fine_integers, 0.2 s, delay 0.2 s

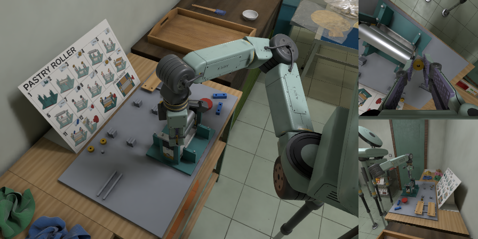R 577 8 176, 0 0 -100, -56 83 0, 21. Camera 345 428 845, 29 -56 -77, -88 -47 0
57681,825,17629,9219,-30020,-40,2115

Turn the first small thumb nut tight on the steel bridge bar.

57677,832,17631,4533,-31078,-40,1552
